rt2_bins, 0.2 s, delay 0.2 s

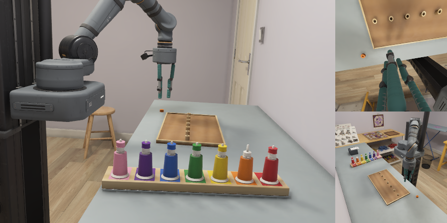R 343 420 107, 1 -1 -100, 55 -83 1, 33. Base. Camera 431 -924 335, -5 97 -22, 100 6 5

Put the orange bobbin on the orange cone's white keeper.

0 125 163 117 128 128 143 190 128 128 128
